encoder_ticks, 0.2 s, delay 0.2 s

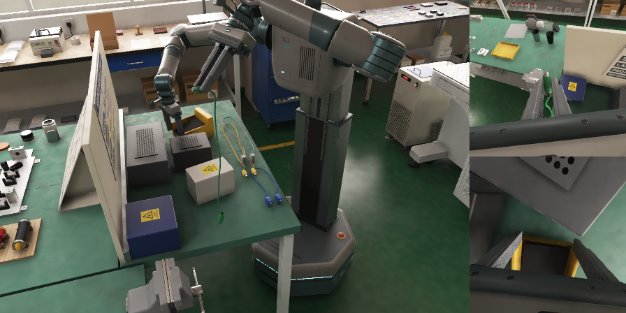R joints 24 79 -46 118 -107 79 49, 397 -478 47, -7 2 -100, -21 -98 -1, 108. L joints 110 29 -77 104 -109 88 64, 708 82 555, 71 -11 -70, -16 -99 0, 16. Torso joints 812. Base. Camera 1314 755 968, -59 -56 -58, -66 75 -4
2317,2941,1526,3394,831,2943,2607,108,3299,2383,1170,3226,803,3054,2778,16,812,0,0,2048

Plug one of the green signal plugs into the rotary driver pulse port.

2276,2988,1514,3457,818,2895,2647,108,3309,2283,1153,3173,784,3058,2826,0,813,0,0,2049
